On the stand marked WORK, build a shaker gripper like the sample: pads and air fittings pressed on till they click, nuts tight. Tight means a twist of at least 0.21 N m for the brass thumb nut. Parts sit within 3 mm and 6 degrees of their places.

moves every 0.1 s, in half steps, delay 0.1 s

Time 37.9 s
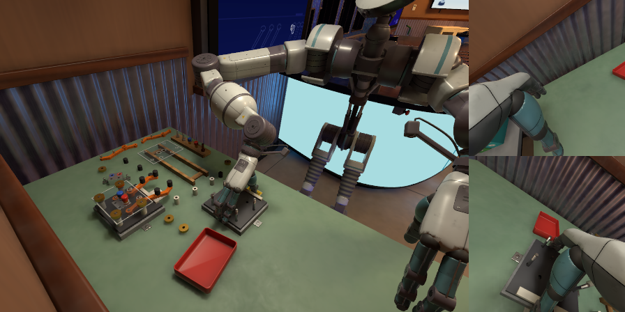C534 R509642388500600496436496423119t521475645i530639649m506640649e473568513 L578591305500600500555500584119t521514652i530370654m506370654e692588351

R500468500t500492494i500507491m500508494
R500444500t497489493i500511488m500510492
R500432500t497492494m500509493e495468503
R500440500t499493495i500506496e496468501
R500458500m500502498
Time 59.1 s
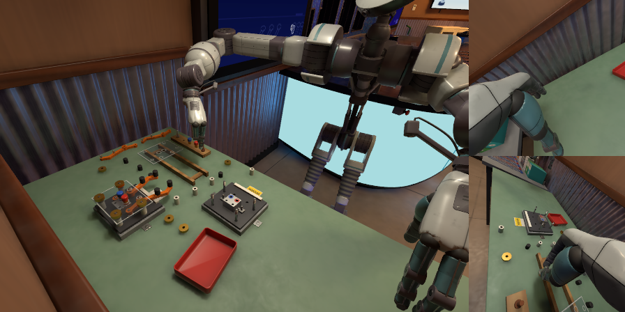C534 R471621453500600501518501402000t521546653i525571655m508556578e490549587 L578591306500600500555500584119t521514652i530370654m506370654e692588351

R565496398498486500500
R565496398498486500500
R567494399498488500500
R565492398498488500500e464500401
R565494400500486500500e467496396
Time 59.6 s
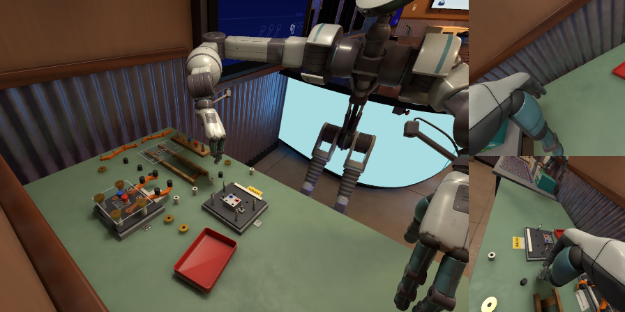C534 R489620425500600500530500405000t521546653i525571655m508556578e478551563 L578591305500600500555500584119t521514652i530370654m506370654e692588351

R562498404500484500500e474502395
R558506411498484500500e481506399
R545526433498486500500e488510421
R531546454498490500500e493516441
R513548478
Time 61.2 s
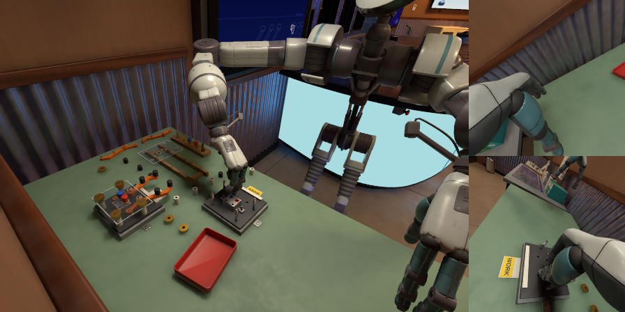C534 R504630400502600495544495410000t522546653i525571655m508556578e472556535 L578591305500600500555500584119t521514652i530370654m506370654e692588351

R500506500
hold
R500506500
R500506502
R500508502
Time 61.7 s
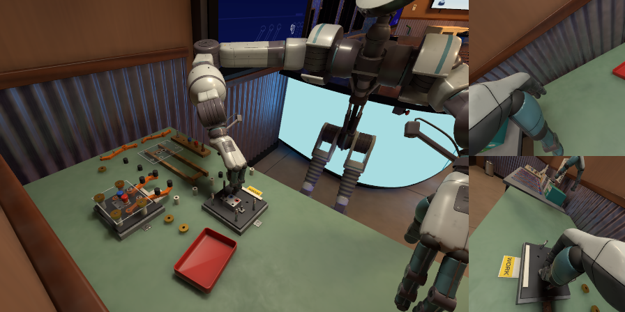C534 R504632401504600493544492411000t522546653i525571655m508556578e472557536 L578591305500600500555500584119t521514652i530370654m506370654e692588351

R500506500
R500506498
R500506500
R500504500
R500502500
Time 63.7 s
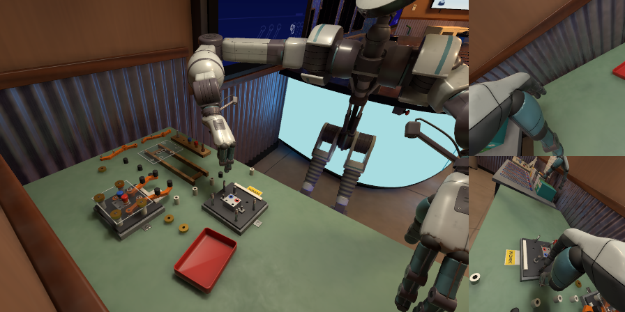C534 R491620420502600494528494404008t521538653i523579655m509554588e478552562 L578591306500600500555500584119t521514652i530370654m506370654e692588351

R428502604504520501500
R428500602504520501500m500500501
R428502604502520499500
R428500606502522499500
R427500606504522501500e551494580
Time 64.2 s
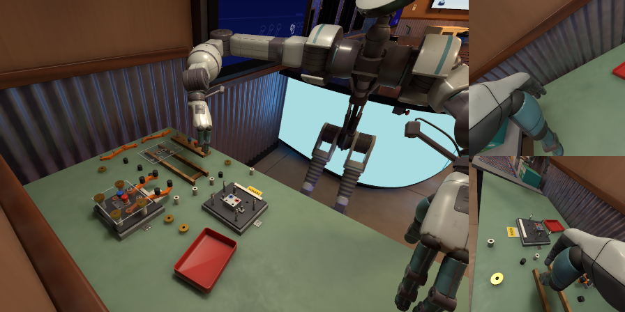C534 R472620449501600495509495401009t521537653i523579655m509554592e491549588 L578591305500600500555500584119t521514652i530370654m506370654e692588351

R428500604504520501500e550502574
R428502604502520500500e551500563
R428500604502522500500e550492559
R429506607504522499500e546496550
R428498602504526501500e545494546
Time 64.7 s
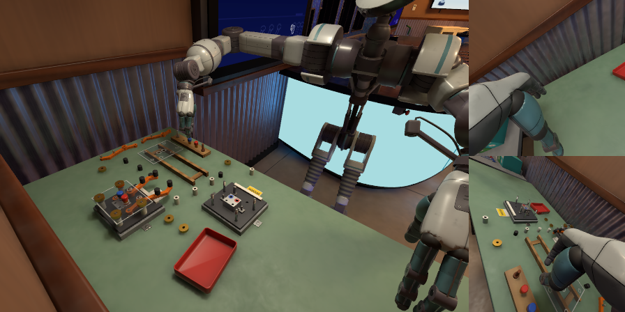C534 R454620475500600497491497400009t521537653i523579655m509554592e502548602 L578591305500600500555500584119t521514652i530370654m506370654e692588351

R431504601504530501500e540494538
R438512588504524501500e532496530
R450522572504514501500e519500517
R467530546502508500500
R482534523
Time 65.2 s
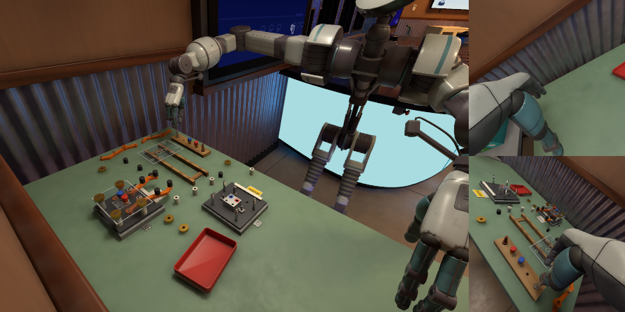C534 R437623500500600500471500404009t521537653i523579655m509554592e511547612 L578591305500600500555500584119t521514652i530370654m506370654e692588351

R494522507502502500500
hold
hold
hold
hold
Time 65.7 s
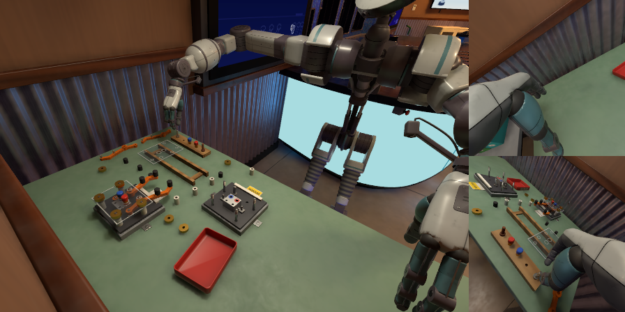C534 R435627503500600500468500405009t521537653i523579655m509554592e512547612 L578591305500600500555500584119t521514652i530370654m506370654e692588351

hold
R500510500
R500522500
R500532500
R500538500498500501500
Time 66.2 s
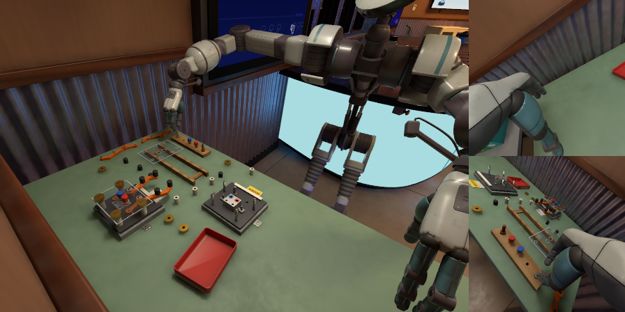C534 R435631503500600500468500405009t521537653i523579655m509554592e511547611 L578591305500600500555500584119t521514652i530370654m506370654e692588351

R500532500
R500522500
R502510500
hold
hold
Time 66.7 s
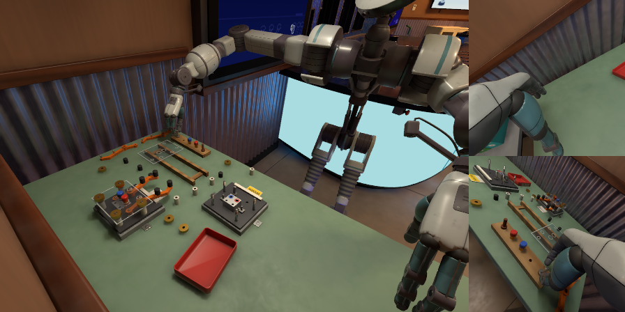C534 R435636503499600499468499405009t521537653i523579655m509554592e510547610 L578591305500600500555500584119t521514652i530370654m506370654e692588351

hold
Rt500502500
Rt500505500i500497500
hold
Rt500504500i500496500
Rt500504500i501496500
Rt500504500
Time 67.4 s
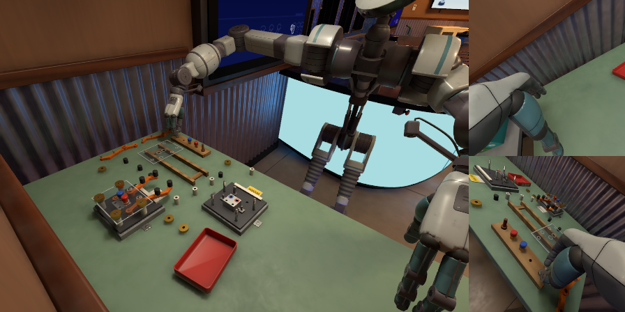C534 R435636503499600499468499405003t522542653i524576655m509554592e510547610 L578591305500600500555500584119t521514652i530370654m506370654e692588351

Rt500504500i501496500
Rt500504500i500496500
Rt500501500i499500500
Rt500504498i500497499m500500499
Rt500508497i501493498m500500496
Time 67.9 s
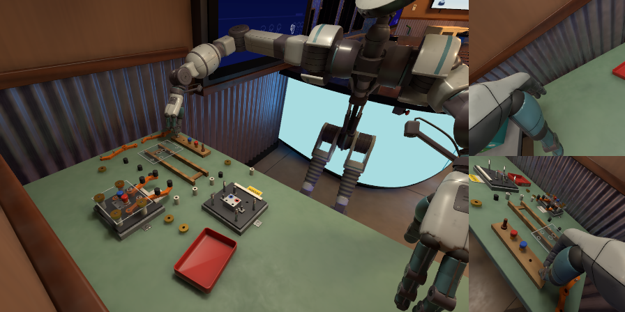C534 R435636503499600499468499405000t522545654i524573655m509554592e510547611 L578591305500600500555500584119t521514652i530370654m506370654e692588351

Rt501510497i502490497
Rt501509497m500500496
R500498500t501510497m500500496
R500484500m500500496
R503468497m500500496
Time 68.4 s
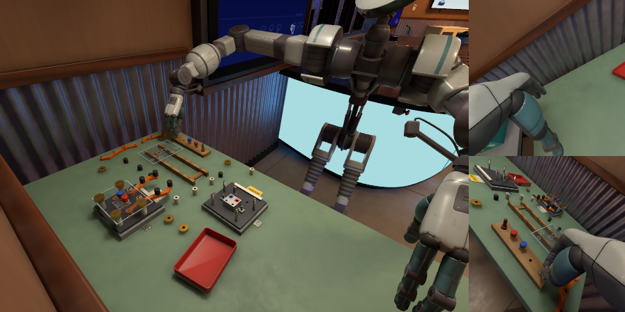C534 R435636503499600499468499405000t521547653i525572655m509554586e510547611 L578591305500600500555500584119t521514652i530370654m506370654e692588351

R518454477m500500496e503500503
R534448453e497500497
R552460426t502510497m500500496e483498484
R568480405e472496473
R576492397e465500465
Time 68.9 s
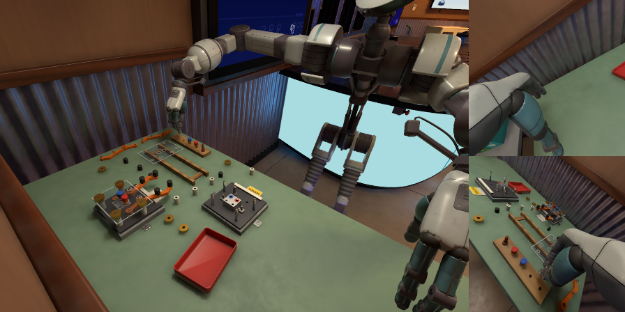C534 R442625494499600499468499405000t521547653i525572655m509554581e510547610 L578590306500600500555500584119t521514652i530370654m506370654e692588351

R576492395500500500500m500501499e460500460
R576494397e456506452
R574490396e453508448
R575492399e451508439
R576492397e447510430
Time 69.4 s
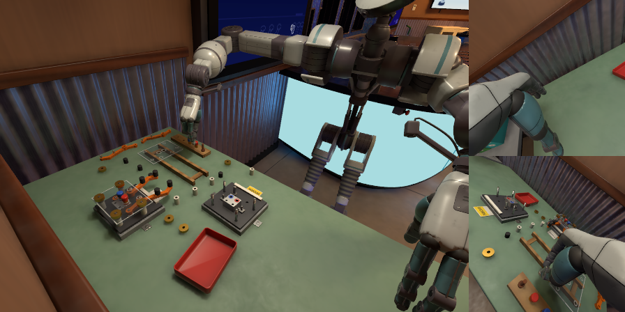C534 R464623463499600500468499405000t521547653i525572655m509555579e496548595 L578591305500600500555500584119t521514652i530370654m506370654e692588351

R576496397
R574492396
R574492396
R575494399e449510395
R576492397e453508388
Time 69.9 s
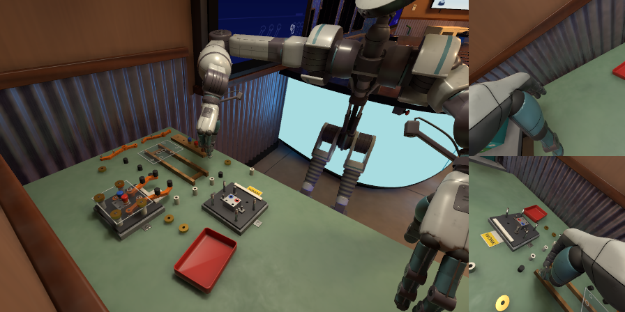C534 R484621434500600500468499405000t521547653i525572655m509555579e481551570 L578591305500600500555500584119t521514652i530370654m506370654e692588351

R576492397e457506379
R576496397
R573492398
R571494402
R567504409
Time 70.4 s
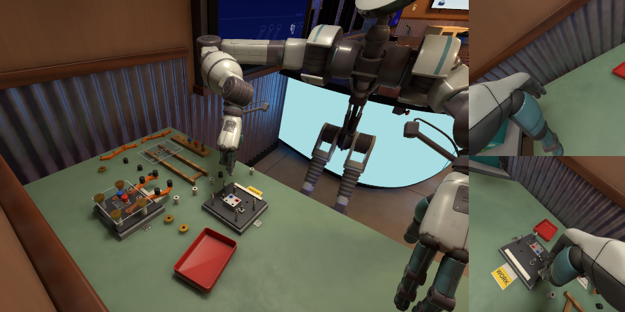C534 R505619406500600499468499405000t521547653i525572655m509555579e472554536 L578591305500600500555500584119t521514652i530370654m506370654e692588351

R554524427e494516402
R539542450498500500500e500518430
R520548476
R505542495
R498522501
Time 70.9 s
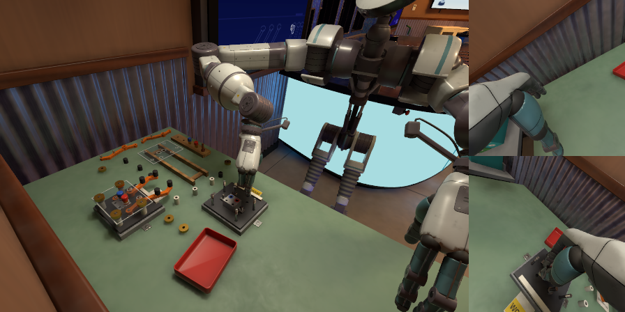C534 R515628392500600499468500405000t521547653i525572655m509555579e471559520 L578591305500600500555500584119t521514652i530370654m506370654e692588351

hold
hold
Rt503509498i501490497
hold
hold
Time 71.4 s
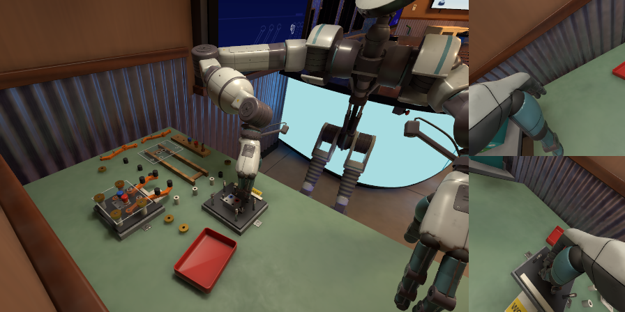C534 R515630392500600499468499405000t521547653i525572655m509555579e471560520 L578591305500600500555500584119t521514652i530370654m506370654e692588351

R500504500500500502500
R500506500499500504500
R500506500
R500506500
R500508500
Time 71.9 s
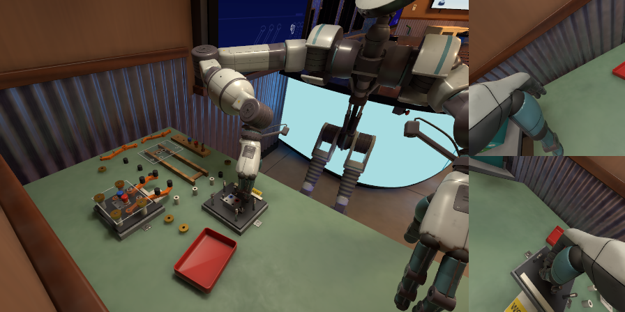C534 R515631392499600498468498405000t522547653i524572655m509555579e471560520 L578591305500600500555500584119t521514652i530370654m506370654e692588351

R500508500
R500506500
R500506500
R500506500
R500506500
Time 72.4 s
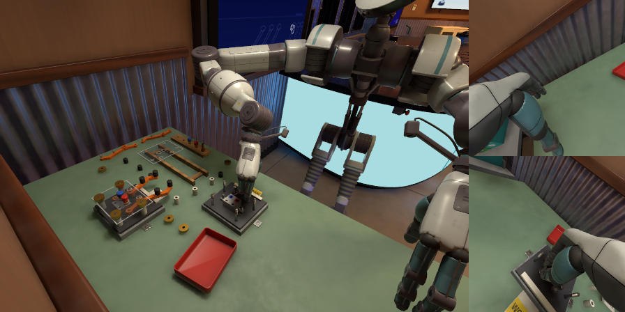C534 R515633392499600498468498405000t522547653i524572655m509555579e472561520 L578591305500600500555500584119t521514652i530370654m506370654e692588351

R500504500
hold
hold
Rt501505498i501495498
Rt500501500i500499500
Rt500499500i500501500
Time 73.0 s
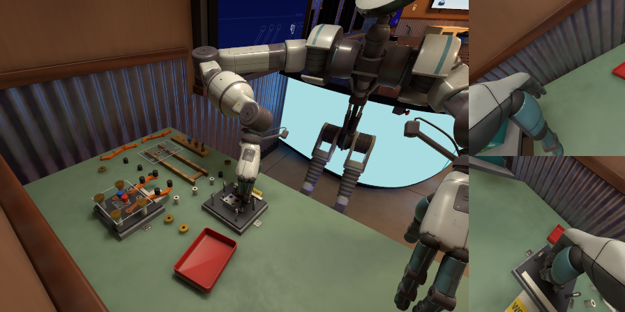C534 R515634392499600498468498405000t522546653i524572655m509555579e472561520 L578591305500600500555500584119t521514652i530370654m506370654e692588351

R500496500
R500484500t500499500i500501500
R500468500i500501500
R498450500t500495500i499505500m500500501e497472505
R487442503t500491500i499508500m500500502
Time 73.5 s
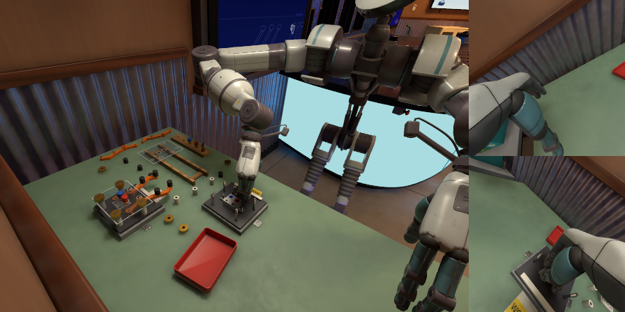C534 R515629392499600498468498405000t522544654i524574655m509555579e471559520 L578591305500600500555500584119t521514652i530370654m506370654e692588351

R449456517t500490500i499509500m500499509
R407480529502500499500i499505500m500499506
R384496538m500497506e505488575
R380506539m500498505e506486571
R382512538m500499504e507492565
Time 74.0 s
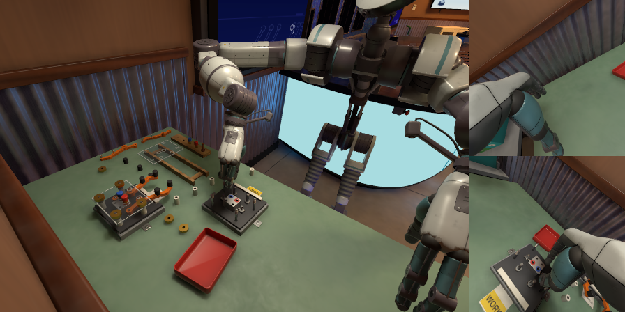C534 R495621398499600499469499405013t522534654i523583655m509553587e472554536 L578591305500600500555500584119t521514652i530370654m506370654e692588351

R389514535500500498500e508498553
R405526529m500501502e507502541
R427544524e505510524
R457548515m500501502e502510509
R483538504m500501502
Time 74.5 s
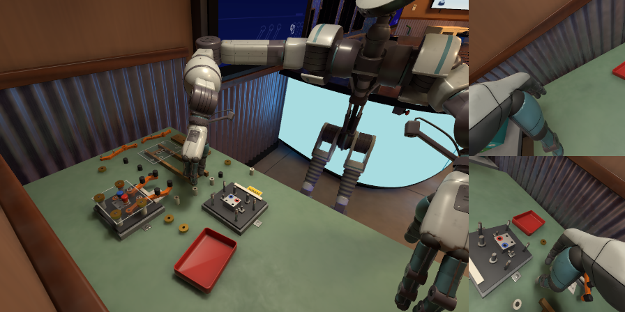C534 R471628406500600500469500405014t522534654i523583655m509553591e473554545 L578591305500600500555500584119t521514652i530370654m506370654e692588351

R498522500
hold
hold
hold
hold
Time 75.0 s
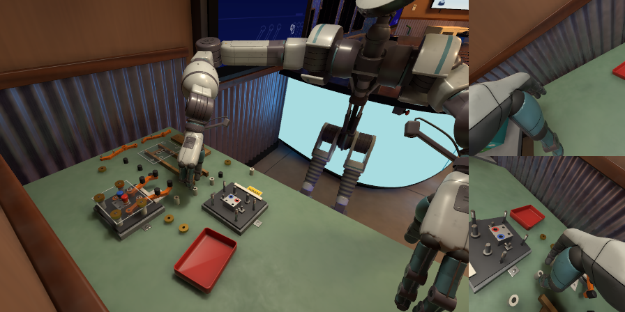C534 R469633407500600499469499405014t522534654i523583655m509554593e473556545 L578591305500600500555500584119t521514652i530370654m506370654e692588351

R500510500
R500520500
R500532502
R500536502
R500532500
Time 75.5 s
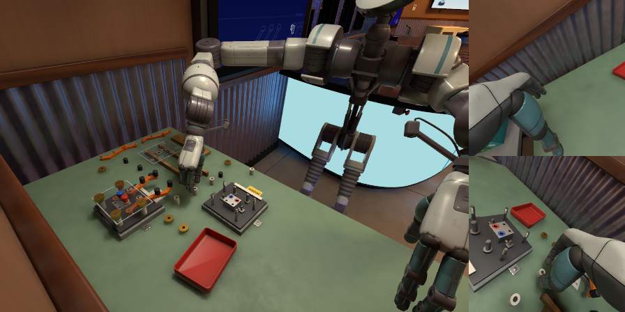C534 R469638407500600500469499405014t522534654i523583655m509554593e473557544 L578591305500600500555500584119t521514652i530370654m506370654e692588351

R500522500
hold
hold
R500500500
hold
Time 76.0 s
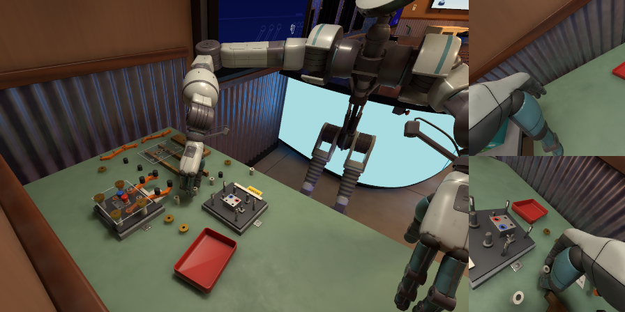C534 R469642407500600499469499405014t522534654i523583655m509554593e473558543 L578591305500600500555500584119t521514652i530370654m506370654e692588351

Rt500503500i501498500
Rt500506500i501495500
Rt500506500i501495500
Rt499506500i500495500
Rt499505500i500495500
Rt500506500i500495500
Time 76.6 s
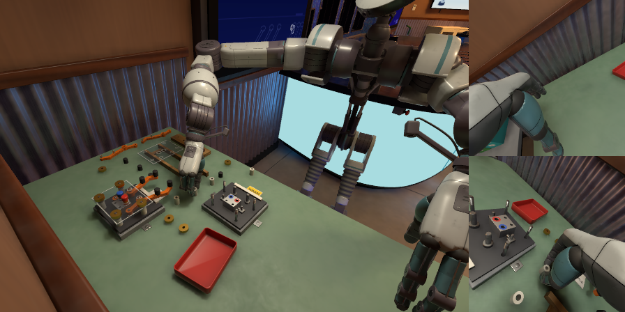C534 R469642407500600499469499405004t521541654i524577655m509554593e473558543 L578591305500600500555500584119t521514652i530370654m506370654e692588351

Rt500503499i500497499
Rt501507498i501494498m500500498
Rt502511496i502489496m500499496
Rt502512496i502488496
Rt502512496m500500496
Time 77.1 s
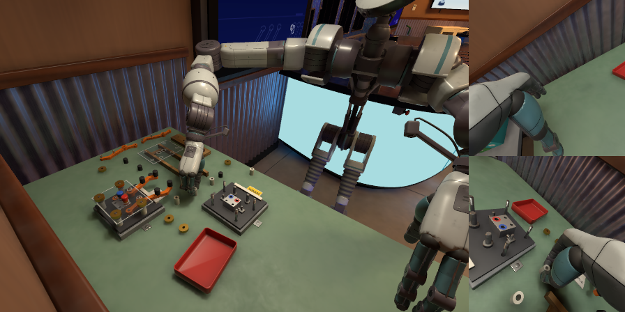C534 R469642407500600499469499405001t521543653i524575655m509553590e473558543 L578591305500600500555500584119t521514652i530370654m506370654e692588351

R500498500m500500496
R500486500m500500496
R503470497i502488497m500500496
R519452480
R536436459m500500496e493482468
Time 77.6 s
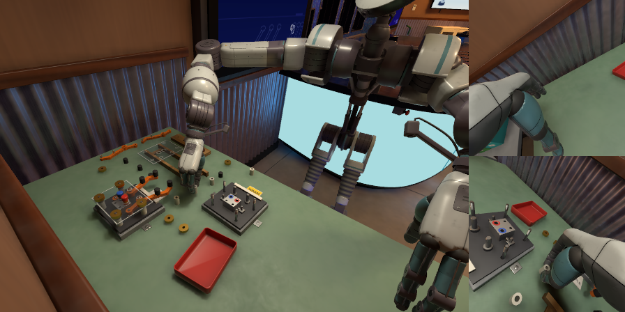C534 R470636405500600499468499405001t521543653i524575655m509554584e473557543 L578591306500600500555500584119t521514652i530370654m506370654e692588351

R551430442e491482451
R556430435m500501497e492484440
R558438436e493486435
R550448444e494484437
R531482466m500501498e497496460
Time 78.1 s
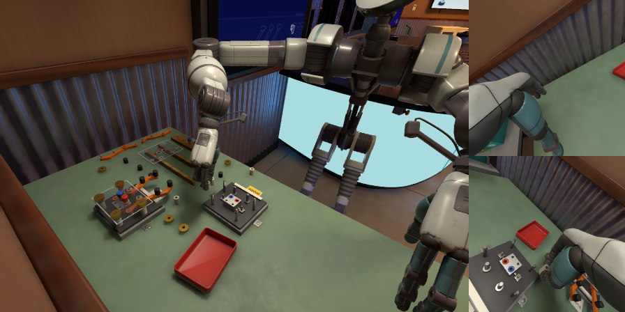C534 R483620391500600499469499405001t521543653i524575655m509555580e471554531 L578591305500600500555500584119t521514652i530370654m506370654e692588351

R511512486
R502516499
hold
R500502502
hold
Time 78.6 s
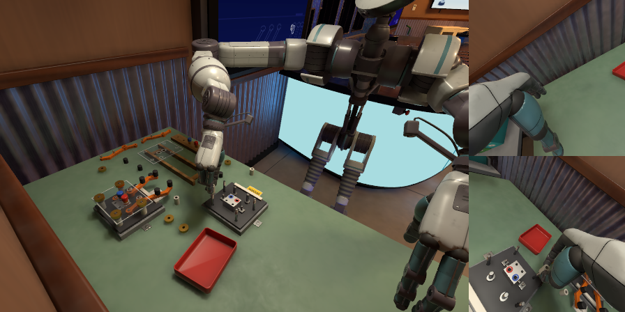C534 R486621388500600499469499405002t521543653i524575655m509555578e471554526 L578591305500600500555500584119t521514652i530370654m506370654e692588351

hold
hold
R500502502493500503500
R501504504489500504500
R503506505
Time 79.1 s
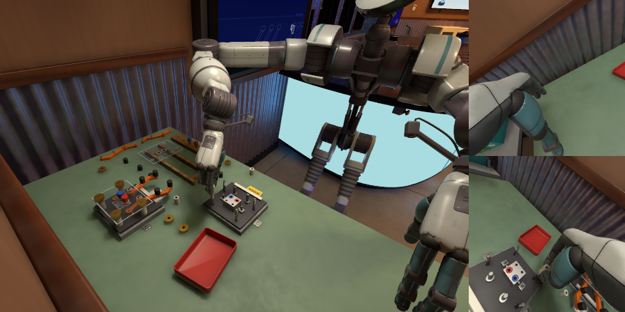C534 R486621388499600496469496405002t521543653i524575655m509555578e471554527 L578591305500600500555500584119t521514652i530370654m506370654e692588351

R501504502
R500504500
R498504500
R500506500
R500506500
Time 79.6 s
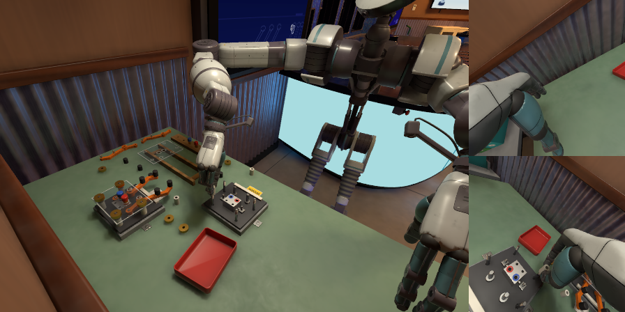C534 R486622388498600495469494405002t521543653i524575655m509555578e471555528 L578591305500600500555500584119t521514652i530370654m506370654e692588351

R500508500
R500508500
hold
hold
hold
R500510500
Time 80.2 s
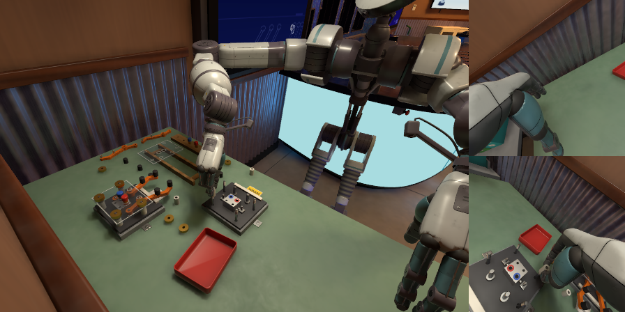C534 R486624388498600495469494405002t521543653i524575655m509555578e471556528 L578591305500600500555500584119t521514652i530370654m506370654e692588351

R500522500
R500536500
R500540500498500501500
R500536500
R500524500e501502496
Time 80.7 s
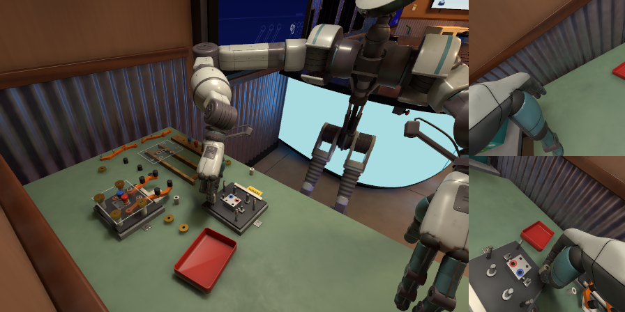C534 R486632388498600494469494405002t521543653i524575655m509555578e472560528 L578591305500600500555500584119t521514652i530370654m506370654e692588351

R500514500
R500508500
R500508500
R500504500
hold
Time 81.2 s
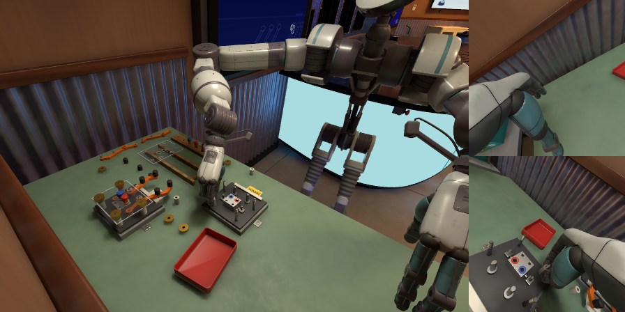C534 R486635388498600494469493405002t521543653i524575655m509555578e472559527 L578591305500600500555500584119t521514652i530370654m506370654e692588351

hold
R500500500
hold
Rt502509498i501491497
Rt501503499i500497499
R500498500t500499500i500501500
hold
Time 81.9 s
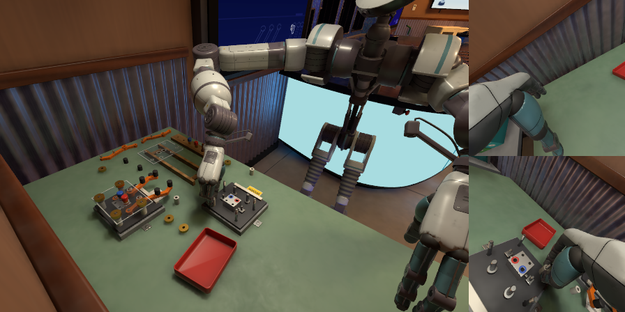C534 R486635388498600494469493405003t521542653i524576655m509555578e472560527 L578591305500600500555500584119t521514652i530370654m506370654e692588351

R500496500i500501500
R500486500t500499500
R500472500t500497500i500503500
R500454500502500499500t500492500i499506500m500499504
R500444508m500499507
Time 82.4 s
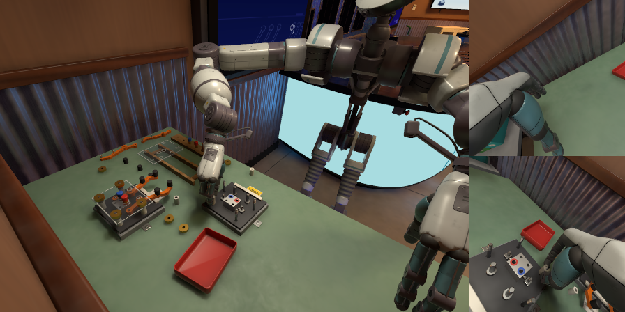C534 R486631388498600494469493405007t521539653i524579655m509555578e472558528 L578591305500600500555500584119t521514652i530370654m506370654e692588351

R496456544502500499500t500496500i499503500m500501509
R491482582504500499500m500500508
R487504606505500497500m499500506
R488518610505500497500m499499504e517488601
R489530600505500497500
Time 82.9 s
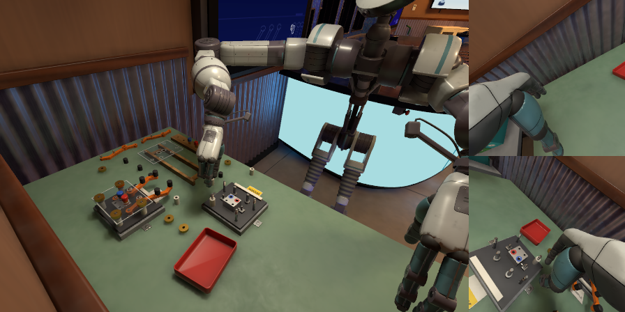C534 R484624406499600497468497405015t521534653i523583655m508554590e474554548 L578591305500600500555500584119t521514652i530370654m506370654e692588351

R491534582505500497500m500500502
R494536550
R499532522
R499520506
hold
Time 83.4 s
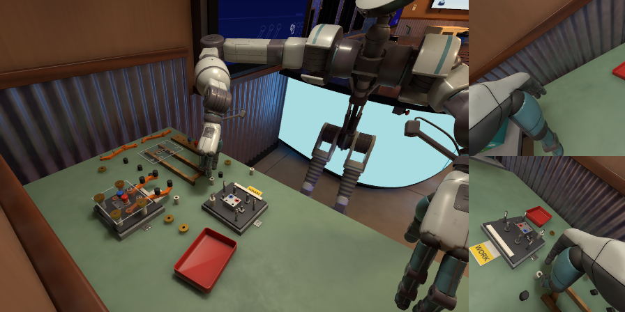C534 R483632422500600499468499405014t521534653i523583655m508554593e477554559 L578591305500600500555500584119t521514652i530370654m506370654e692588351

hold
hold
R500510500
R500522498
R500534498502500500500
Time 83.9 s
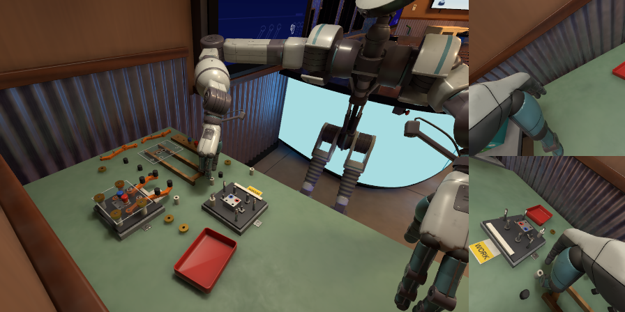C534 R483634422500600499468499405014t521534653i523583655m508554593e477555558 L578591305500600500555500584119t521514652i530370654m506370654e692588351

R499538498
R498532500
R500522500
R500510500
hold
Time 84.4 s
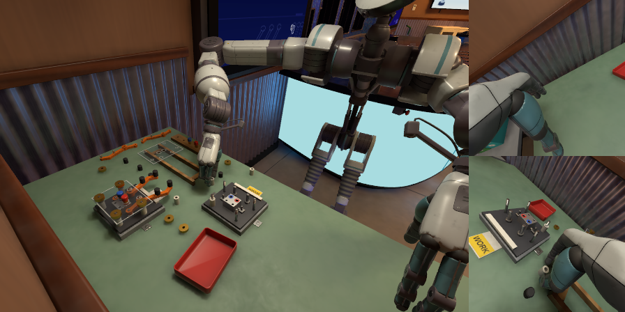C534 R483642421500600500468500405014t521534653i523583655m508554593e476557556 L578591305500600500555500584119t521514652i530370654m506370654e692588351

hold
Rt500504500i500495500
Rt501505500i501493500
Rt500505500i501493500
Rt500504500i501493500
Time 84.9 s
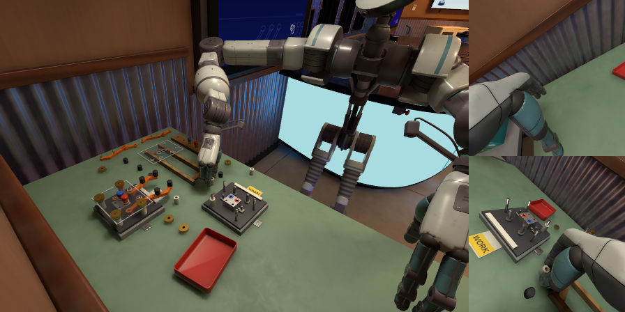C534 R483642421500600500468500405007t522538653i524577655m508554593e476557556 L578591305500600500555500584119t521514652i530370654m506370654e692588351

Rt500504500i501493500
Rt500500499i500497500
Rt501504499i501495498m500500499
Rt501509497i501491496m500500496
Rt501513497i502489496
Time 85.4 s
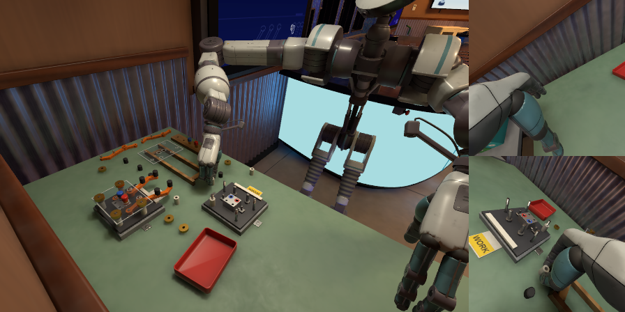C534 R483642421500600500468500405004t521539653i524572655m508554591e476557556 L578591305500600500555500584119t521514652i530370654m506370654e692588351

Rm500500496
Rm500500496
Rm500500496
Rm500500496
hold
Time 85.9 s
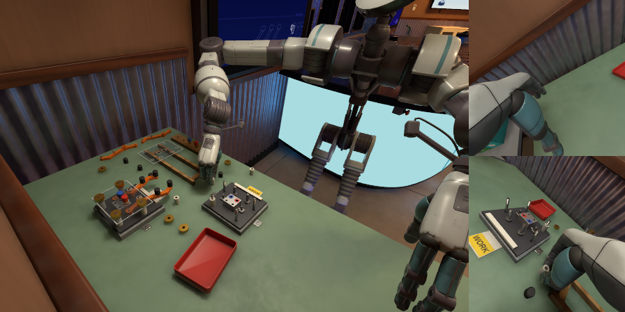C534 R483642421500600500468500405003t521540653i524573655m508554585e476557556 L578591305500600500555500584119t521514652i530370654m506370654e692588351

Rt502511497m500500496
R500494500500502500500
R500482500500504500500m500500496
R505460495500512500500
R511438486500522500500m500501498e495482485
